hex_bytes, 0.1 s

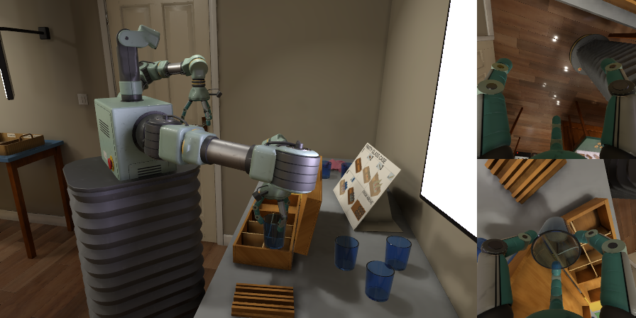R 109 494 930, -1 100 0, -29 0 96, 67, tips 0 -43 146, 35 20 146, -36 21 146. L -178 264 1472, 0 100 0, 53 0 -85, 142, tips 0 82 147, 71 -41 147, -71 -41 147. Base. Camera 670, 0 29 96, 100 1 0

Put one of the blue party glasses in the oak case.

7AF86681E800800800A13800800800800800800800800800800800800800800800000800800800800800800800800800800800800
